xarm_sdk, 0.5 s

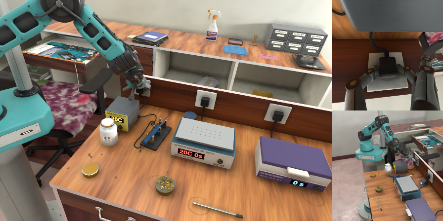R 156 573 102, -44 51 -74, -78 -62 4, 31, tips 0 -23 121, 19 71 120, 0 22 123, -19 66 121. Camera 871 20 611, -57 59 -57, 68 73 6
arm.set_servo_cartesian([156.4, 573.4, 102.2, 177.1, 41.9, -53.5])
arm.set_gripper_position(249)
arm.move_thumb(0.0, -23.3, 121.1)
arm.move_index(19.3, 70.7, 120.2)
arm.move_middle(0.0, 22.4, 122.5)
arm.move_ring(-19.3, 65.5, 121.4)

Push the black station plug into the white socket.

arm.set_servo_cartesian([157.4, 571.9, 101.0, 177.0, 41.7, -53.7])
arm.set_gripper_position(341)
arm.move_thumb(0.0, -28.9, 121.1)
arm.move_index(19.3, 72.8, 119.1)
arm.move_middle(0.0, 27.9, 122.8)
arm.move_ring(-19.3, 69.6, 119.5)
